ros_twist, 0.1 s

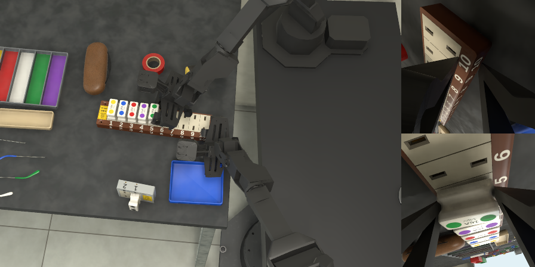R 455 -215 43, 52 0 -86, 11 99 7, 49. L 330 -154 28, 35 -57 -74, 8 81 -58, 21. Camera 385 389 1304, -4 -40 -92, -100 -1 4

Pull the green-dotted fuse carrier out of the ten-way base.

right_twist: {linear: {x: 0.003, y: 0.014, z: 0.000}, angular: {x: -0.46, y: 0.08, z: 0.00}}
right_gripper: {position: 0.039}
left_twist: {linear: {x: 0.000, y: 0.000, z: 0.000}, angular: {x: 0.00, y: 0.00, z: 0.00}}
left_gripper: {position: 0.019}
